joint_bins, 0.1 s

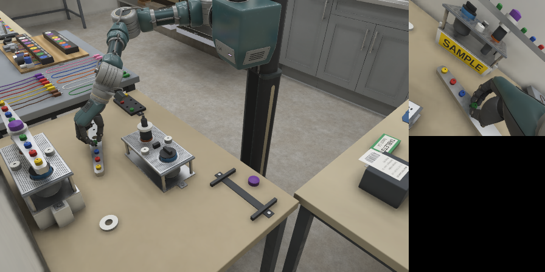R joints 86 20 -101 86 52 -58 68, 630 55 839, 0 2 -100, 98 22 0, 9, tips 15 34 125, 23 57 125, 6 58 124, -10 43 56, -22 41 51. Torso joints 633. Base. Camera 666 937 1458, -36 -71 -60, -89 46 -1

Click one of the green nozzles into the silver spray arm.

128 128 128 128 128 128 128 0 128 128 128 128 128 128 128 128 128 128 128 128 128 128 128 128 128 128 128
